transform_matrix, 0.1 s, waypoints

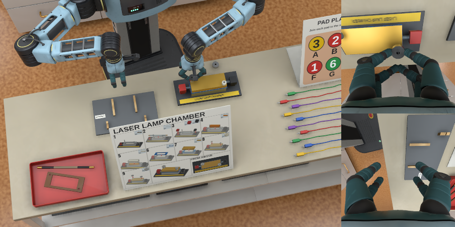R 350 -200 937, 0 0 -100, 98 -21 0, 70, tips 19 -43 131, 19 43 131, -19 43 131, -19 -43 131. L 425 73 890, -1 0 -100, -27 -96 0, 19, tips 20 18 129, 19 -18 131, -19 -5 125, -19 4 125. Base. Camera 1239 -310 2625, -36 13 -92, 36 93 -1
right matrix: 0.210 0.978 0.003 0.350 0.978 -0.210 0.002 -0.200 0.002 0.002 -1.000 0.937; gripper: 0.070; thumb: 0.019 -0.043 0.131; index: 0.019 0.043 0.131; middle: -0.019 0.043 0.131; ring: -0.019 -0.043 0.131
left matrix: 0.964 -0.265 -0.005 0.425 -0.265 -0.964 0.005 0.073 -0.006 -0.003 -1.000 0.890; gripper: 0.019; thumb: 0.020 0.018 0.129; index: 0.019 -0.018 0.131; middle: -0.019 -0.005 0.125; ring: -0.019 0.004 0.125
base: 0.000 0.000 0.000

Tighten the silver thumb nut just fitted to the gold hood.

right matrix: 0.210 0.978 0.007 0.350 0.978 -0.210 0.001 -0.200 0.002 0.006 -1.000 0.937; ring: -0.019 -0.044 0.131
left matrix: 0.745 -0.667 0.003 0.431 -0.667 -0.745 0.002 0.081 0.001 -0.003 -1.000 0.890; gripper: 0.005; thumb: 0.019 -0.019 0.106; index: 0.019 0.032 0.086; middle: -0.019 0.029 0.094; ring: -0.019 -0.030 0.094
base: 0.001 -0.001 0.001
